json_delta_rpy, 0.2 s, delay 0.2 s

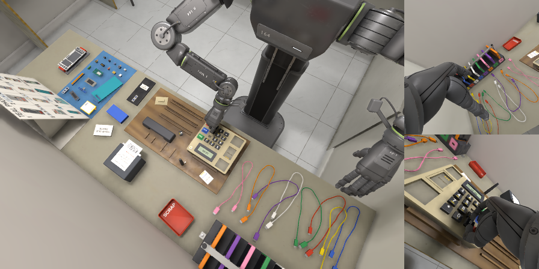R 394 -75 874, 0 0 -100, 100 1 0, 5, tips 15 26 90, 16 50 92, 6 38 54, -8 35 49, -18 35 44. L 423 332 1208, 0 0 -100, -100 0 0, 81, tips 13 10 103, 18 -89 104, 3 -90 105, -11 -90 102, -24 -88 86. Base. Camera 711 111 1738, -28 -23 -93, -58 81 -3

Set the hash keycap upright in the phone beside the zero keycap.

{"right": {"grip": 0.05, "thumb": {"thumb_x": -0.2, "thumb_y": -4.3, "thumb_z": 2.0}, "index": {"index_x": -0.7, "index_y": 4.9, "index_z": 2.3}}}
